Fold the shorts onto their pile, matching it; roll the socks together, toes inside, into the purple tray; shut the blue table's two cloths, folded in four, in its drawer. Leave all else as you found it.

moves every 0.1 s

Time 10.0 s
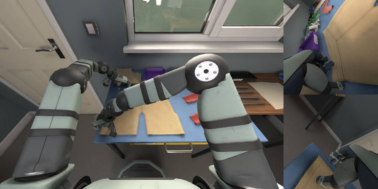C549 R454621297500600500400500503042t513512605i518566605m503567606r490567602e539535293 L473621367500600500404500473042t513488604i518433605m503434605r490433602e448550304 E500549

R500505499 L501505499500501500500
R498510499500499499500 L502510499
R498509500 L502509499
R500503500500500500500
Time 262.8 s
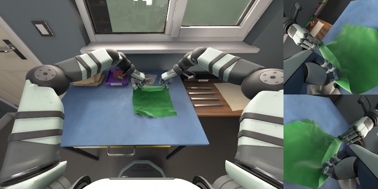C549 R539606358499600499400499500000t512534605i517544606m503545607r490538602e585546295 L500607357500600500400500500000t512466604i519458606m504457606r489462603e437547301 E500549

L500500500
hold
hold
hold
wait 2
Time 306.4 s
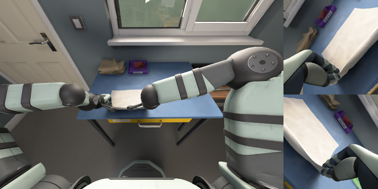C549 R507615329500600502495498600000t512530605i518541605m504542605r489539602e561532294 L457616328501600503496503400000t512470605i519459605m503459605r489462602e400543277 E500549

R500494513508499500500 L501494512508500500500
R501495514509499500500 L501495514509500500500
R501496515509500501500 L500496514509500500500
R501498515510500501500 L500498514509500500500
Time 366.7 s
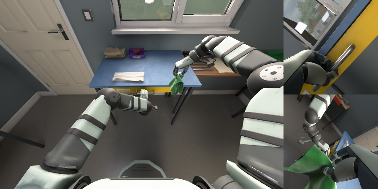C549 R557590363501600499400501500000t514534603i518547605m503546605r490542602e583539292 L510645374500575566500566425000t513462602i518453604m504455604r490450601e470573305 E500549

L500495493
L498494493
L498494493t505477487r500503499
L498495493
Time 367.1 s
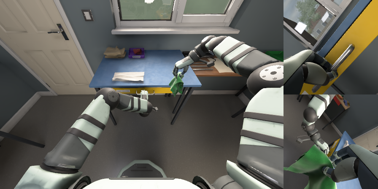C549 R557590363500600499400500500000t514534603i518547605m503546605r490542602e583539292 L510645372500575566500566425000t512462603i514453604m504455604r490451601e469573305 E500549

L498495493
L498494494
L498494496
hold
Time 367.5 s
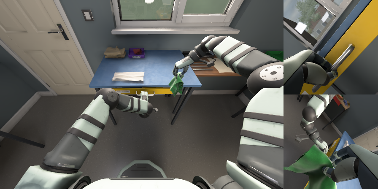C549 R557590363501600499400501500000t514534603i518547605m503546605r490542602e583539292 L510645370500575566500566425000t513462603i514453604m504455604r490451601e469574305 E500549

hold
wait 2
L498495494t504478488m500504499
L498495489
L498495483500499500500i502517492
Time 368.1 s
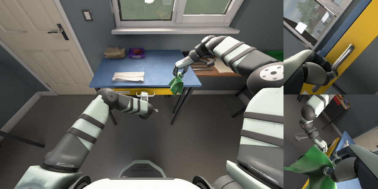C549 R557590363500600499400500500000t514534603i518547605m503546605r490542602e583539292 L510645368500575566500566425000t513462603i514453604m504455604r490451601e468574305 E500549

L498495479499499500500
L498495476
L499496476499500500500t502477488i498516493m500504498e488516502
L500496475499500500500e484525503
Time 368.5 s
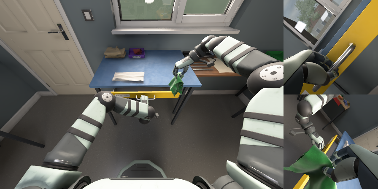C549 R557590363500600499400500500000t514534603i518547605m503546605r490542602e583539292 L510645359500576565500565424000t514462603i521454605m503456604r490452601e464579306 E500549

L501497474498500500500e473540500
L501497474e467550495
L500497475499500500500e470550490
L500497475499500500500e477543487
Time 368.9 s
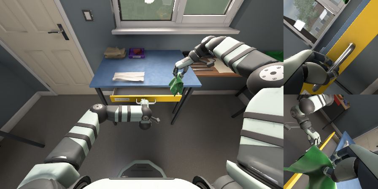C549 R557590363501600499400501500000t514534603i518547605m503546605r490542602e584539292 L510645350499578563501563422000t514462603i522454605m503456604r490452601e453599304 E500549

L500496475498501500500e482535487
L500496475e485527487
L500496475499500500500e488521489
L500497475499500500500e489518489
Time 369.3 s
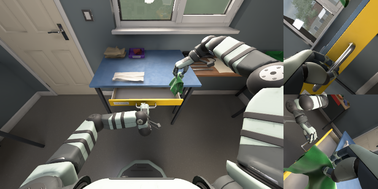C549 R557590363500600499400500500000t514534603i518547605m503546605r490542602e583540292 L510644342499579561501561421000t514462603i522455605m503457604r490452601e446612298 E500549

L500496475498501500500e491515490
L500496476e492513491
L500496476499500500500e493510492
L500496475498500500500i495516492r500503499
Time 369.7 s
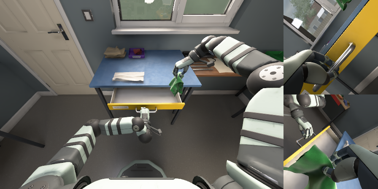C549 R557590363500600499400500500000t514534603i518547605m503546605r490542602e583540292 L510644332499581559501559419000t514462603i522455605m503457604r490452601e442618294 E500549

L500496476
L499496480
L498496485500500499500
L498496491t504476487
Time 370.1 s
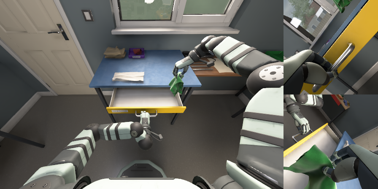C549 R557590363500600499400500500000t514534603i518547605m503546605r490542602e583540292 L510644326499582557501557418000t513462603i515454604m503456604r489452601e441623290 E500549

L498496495500500500500
hold
hold
hold
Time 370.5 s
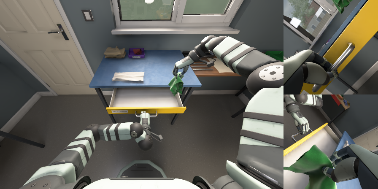C549 R557590363500600499400500500000t514534603i518547605m503546605r490542602e583540292 L510644325499582557500557418000t513462603i515454604m503457604r489452601e441624290 E500549

R507499496500500499500
R516499495500500498500
R525500494501500497500
R530502494501500496500
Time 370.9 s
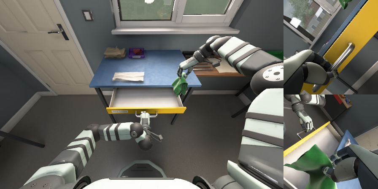C549 R565591362503600500400503500000t514534603i518547605m503546605r490542602e585539291 L510644325499582557500557418000t513462603i515454604m503457604r489452601e441624290 E500549

R532504493500500495500 Lt502476487i501517491
R530505494500500495500
R527506494500499495500
R524508494500499495500 Li498516492
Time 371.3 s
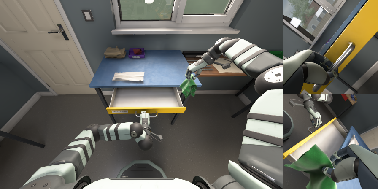C549 R578594361510599499401510499000t514534603i518547605m503546605r490542602e587540290 L510644325499582557501557418000t514462603i519455604m503457604r489452601e441624290 E500549

R520510494501500495500
R516512495501500494500
R514517495500500491500
R512524495500500489500
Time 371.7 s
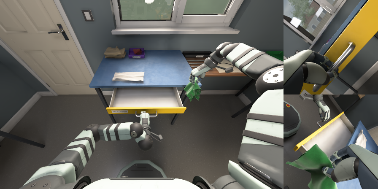C549 R585601360520598500402520500000t514534603i518547605m503546605r490542602e588539290 L510644325499582557501557418000t514462603i519455604m503457604r489452601e441624290 E500549

R509529496500500489500
R507530496500500489500
R502528497500500490500
R495524498501500490500
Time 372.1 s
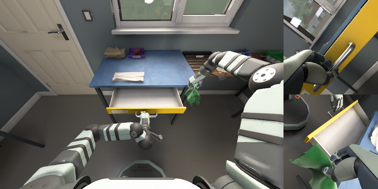C549 R588613359534594500406534500000t514534603i518547605m503546605r490542602e584540292 L510644325499582557501557418000t514462603i519455604m503457604r489452601e441624290 E500549

R485521498501500491500r500499500
R476518498500500491500
R469516498500500491500
R466516498500499492500
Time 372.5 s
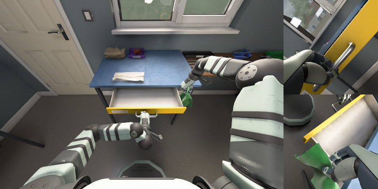C549 R579621359546589500411546500000t514534603i518547605m503546605r490541603e576539295 L510644325499582557501557418000t514462603i519455604m503457604r489453601e441624290 E500549

R468515498500499494500i499491496
R471514499
R472513499501500499500
R471513498e491509507
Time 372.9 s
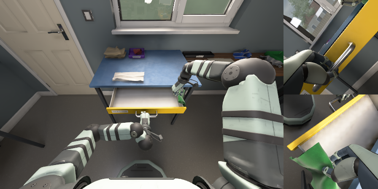C549 R567628359550587501413550499000t514534603i518547605m503546605r490541603e569540297 L510644325499582557501557418000t514462603i519455604m503457604r489453601e442624290 E500549

R471512498t501512495
R472511498
R476508498
R482505499
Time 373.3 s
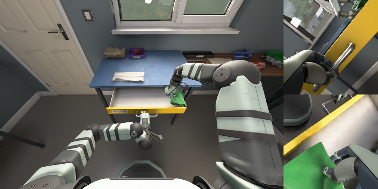C549 R557632359550587501413550499000t514534603i518547605m503546605r490541603e565542299 L510644325499582557501557418000t514462603i519455604m503457604r489453601e442624290 E500549

R490502499
Lt501476487m500502500
hold
hold
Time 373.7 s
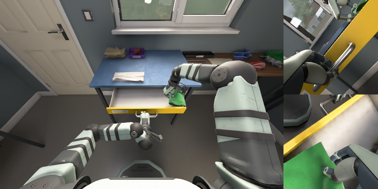C549 R555633359550587501413550499000t514534603i518547605m503546605r490541603e564543300 L510644325499582557501557418000t514462603i519455604m503457605r489453601e442624290 E500549

hold
hold
R499498498
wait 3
R497500499
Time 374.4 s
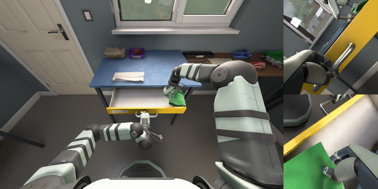C549 R555633359550587501413550499000t514534603i518547605m503546605r490541603e564543300 L510644325499582557501557418000t514462603i519455604m503457605r489453601e442624290 E500549

R493502500500500499500
R488505501500501498500 Lt500476487i497517491m501502498
R486506501
R485506501500500498500
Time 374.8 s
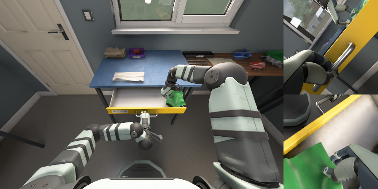C549 R550635360551586500414551500000t514534603i518547605m503546605r490541603e561545301 L510644325499582557501557418000t513462603i518455604m504457604r489453601e442624290 E500549

R484507501500500498500
R483507502
R484506501501500499500
R484506501501500498500
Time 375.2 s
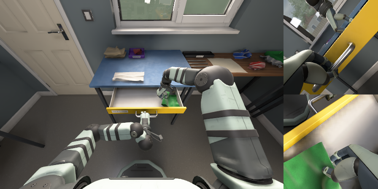C549 R544639361553585500415553500000t514534603i518547605m503546605r490541603e555548303 L510644325499582557501557418000t513462603i518455604m504457604r489453601e442624290 E500549

R484506500500500498500
R484507500500500498500
R485506501
R487505500500500499500
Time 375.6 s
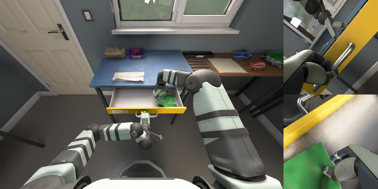C549 R538642362555583500417555500000t514534603i518547605m503546605r490541603e550552304 L510644325499582557501557418000t513462603i518455604m504457604r489453601e442624290 E500549

R491503499500500499500
R495501499
hold
hold
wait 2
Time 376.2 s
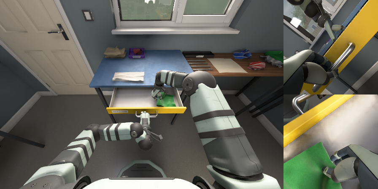C549 R536643362556583500417556500000t514534603i518547605m503546605r490541603e548554304 L510644325499582557501557418000t513462603i518455604m504457604r489453601e442624290 E500549

R498497498t500510496i500493497m501497498r500502500
R496497498t500500499i500501499m501504500r499509500
R495497498t499489501i500509500m500511500r500514501
R495497498t499485502i500512501m500512501r500515500
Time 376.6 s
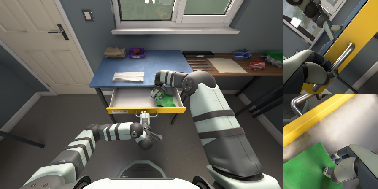C549 R535642362556583500417556500005t513532603i518549604m504551605r489549603e547553304 L510644325499582557501557418000t513462603i518455604m504457604r489453601e442624290 E500549

R496497499t499486502i500511501r501508499
R496497499t500493501r500506499
R496497498i500502500
R495496498 Lm500501499
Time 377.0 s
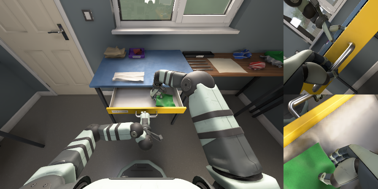C549 R533641362556583500417556500028t513519605i518560605m503559606r490559602e546553304 L510644325499582557501557418000t513462603i518455604m504457604r489453601e442624290 E500549

R495496498501499500500
R496497498
R497498498
hold
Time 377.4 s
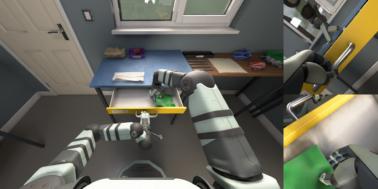C549 R532641362556583501417556500028t513519605i518560605m503559606r489560602e546553304 L510644325499582557501557418000t513462603i518455604m504456604r489453601e442624290 E500549

hold
hold
R496498499500500501500
R491497499500500502500
R485494498500500504500
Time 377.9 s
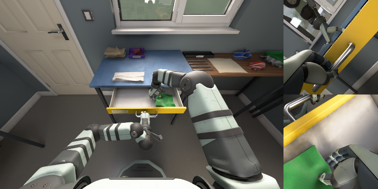C549 R530640362555584501416555500028t513519605i518560605m503559606r489560602e545553304 L510644325499582557501557418000t513462603i518455604m504456604r489453601e442624290 E500549

R483492498500500505500
R485489499500501507500
R487487499500501509500
R490483498500500510500
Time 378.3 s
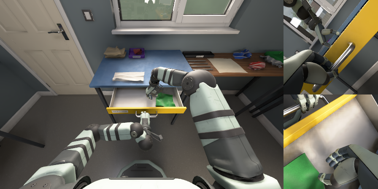C549 R524637362546589500411546500028t513519605i518560605m503559606r489560602e547552303 L510644325499582557501557418000t513462603i518455604m504456604r489453601e442624290 E500549

R492481498500500510500
R494482498500500508500
R496486498500500506500
R498492498
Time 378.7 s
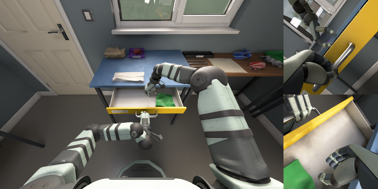C549 R521630362535594500406535500028t513519605i518560605m503559606r489560602e552548303 L510644325499582557501557418000t513462603i518455604m504456604r489453601e442624290 E500549

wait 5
R499499498
hold
hold
L499499499
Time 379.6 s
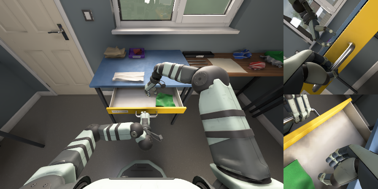C549 R521630362535594500406535500028t513519605i518560605m503559606r489560602e553548303 L510644325499582557501557418000t513462603i518455604m504456604r489453601e442624290 E500549

hold
Lm500505497
hold
L499499499
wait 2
Lt501477487
Lt501484492i499511495m500503499r500501500
Lt500496498i500502499m500501500
Lt500502500i501498501m500499500r500499500
Li501498500
Lt499501500m500499500r500498500
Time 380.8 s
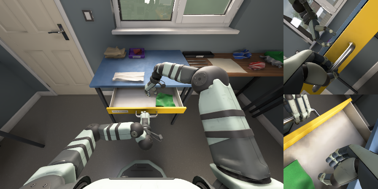C549 R521630362535594500406535500028t513519605i518560605m503559606r489560602e553548303 L510644326499582557501557418000t513465603i518453604m504456603r489452601e442623291 E500549

Li500499500m500498500
Lt499503500i500497500m500496500r500496500
Lt500510500i500492500m500491500r500493500
Lt500514501i500488501m500488502r500491501
Lt500514501i499487501m500487502r500490501
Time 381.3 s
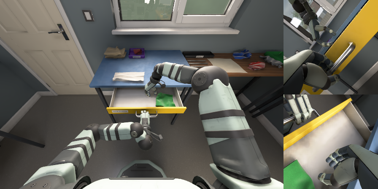C549 R521630362535594500406535500028t513519605i518560605m503559606r489560602e553548303 L510644326499582557501557418014t512473604i518445605m504448604r489445601e442623291 E500549

Lt500511501i499491501m500490501r500490501
Lr500494500
Li500499500r500498500
hold
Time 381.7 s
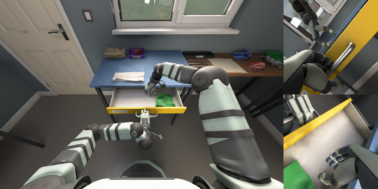C549 R521630362535594500406535500028t513519605i518560605m503559606r489560602e553548303 L510644326499582557501557418034t512484605i518437605m504438605r489437602e442623291 E500549

Lr500501500
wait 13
L501499499
L502499499
hold
hold
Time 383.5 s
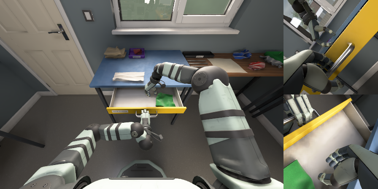C549 R521630362535594500406535500028t513519605i518560605m503559606r489560602e553548303 L511644326499582557501557418034t512484605i518437605m504438605r489437602e442624291 E500549

R500498499500500501500 L500498499
R503490498500501503500 L499493495499500500500
R506480498500501506500 L499486490498500500500
R512470497501502509500 L499481486497501499500
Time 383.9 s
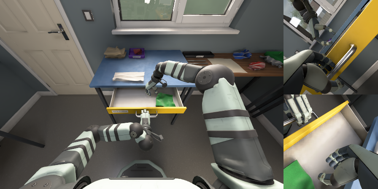C549 R522626362531595499405531500028t513519605i518560605m503559606r489560602e556546302 L510642324499583556501556417034t512484605i518437605m504438605r489437602e442625289 E500549

R517465496501503511500 L499479486496501499500e495504495
R522467496501506511500 L498479492496500500500e496501499
R526473496501508510500 L499480498497500500500
R530478496501509508500 L499483500497500500500
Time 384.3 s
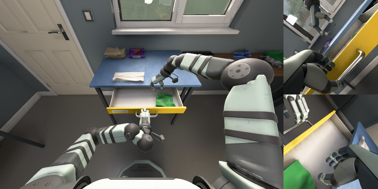C549 R530613361516599500402516508028t513519605i518560605m503559606r489560602e571539297 L510634321500586551501551414034t512484605i518437605m504438605r489437602e441627287 E500549

R533479495501509508500 L499483500497500500500
R538482494501510508500 L499484500497500500500e503502498
R542484494501510508500 L499484501497500500500e502500500
R546487493502510508500 L499486503497500500500
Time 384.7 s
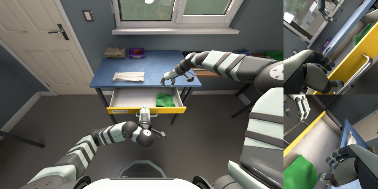C549 R545606360504600500403504522028t513519605i518560605m503559606r489560602e586537290 L509627321500588547501547412034t512484605i518437605m504438605r489437602e443629286 E500549

R548490493502509507500 L499488504497500500500
R542494494501507506500 L499491503498500500500
R531497495500505505500 L498493502499500500500
R516499497500503502500 L498496502
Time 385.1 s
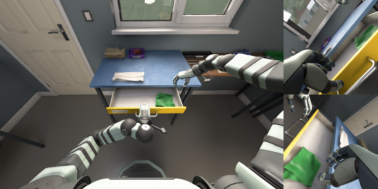C549 R562603358495600502406495533028t513519605i518560605m503559606r489560602e599538282 L509623323500590544500544410034t512484605i518437605m504438605r489437602e444630285 E500549

hold
R499499499
hold
hold
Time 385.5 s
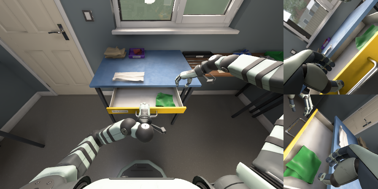C549 R563603358495600502406495533028t513519605i518560605m503559606r489560602e600538281 L509623323500590544500544410034t512484605i518437605m504438605r489437602e444630285 E500549

hold
Le496496504
Le488486512
Le483477519
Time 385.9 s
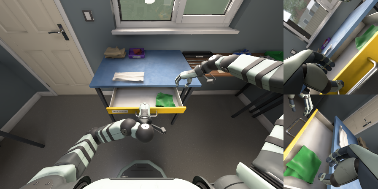C549 R563603358495600502406495533028t513519605i518560605m503559606r489560602e599538281 L509623323500590544500544410034t512484605i518437605m504438605r489437602e442628288 E500549

Le483472521
Le486471520
Le489470518
Le492470517
